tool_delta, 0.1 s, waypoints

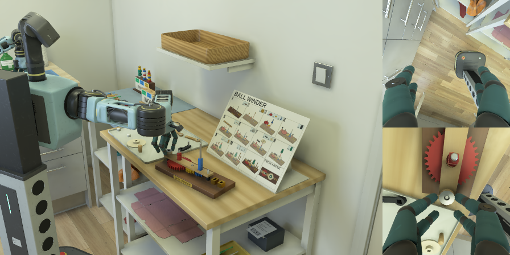R -106 746 1500, 0 100 0, -59 1 -81, 30, tips 19 -23 132, 19 23 131, -19 22 131, -19 -22 131. L -778 574 1843, 0 100 0, 88 0 -47, 112, tips 19 66 131, 19 -66 131, -19 -66 131, -19 66 131. Base. Camera 1620, 0 40 92, 100 0 0

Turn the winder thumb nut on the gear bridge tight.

R513518500500500363501t500500500i500500500m500500500r500499500 L500500500500500500500 B500500500
